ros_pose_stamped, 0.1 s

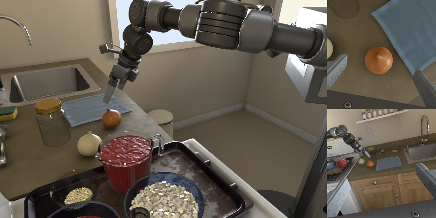R 433 -382 325, 65 76 -7, 76 -65 2, 110. L 760 286 139, 47 2 -88, 4 -100 -1, 110. Camera 398 944 454, 24 -85 -46, -96 -27 0
right_pose: {position: {x: 0.4330, y: -0.3825, z: 0.3251}, orientation: {x: -0.662, y: -0.311, z: -0.622, w: 0.280}}
right_gripper: {position: 0.1100}
left_pose: {position: {x: 0.7598, y: 0.2858, z: 0.1387}, orientation: {x: -0.971, y: -0.017, z: -0.240, w: 0.007}}
left_gripper: {position: 0.1100}

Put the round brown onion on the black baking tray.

right_pose: {position: {x: 0.4330, y: -0.3821, z: 0.3252}, orientation: {x: -0.662, y: -0.311, z: -0.622, w: 0.280}}
left_pose: {position: {x: 0.7596, y: 0.2859, z: 0.1379}, orientation: {x: -0.970, y: -0.017, z: -0.241, w: 0.006}}
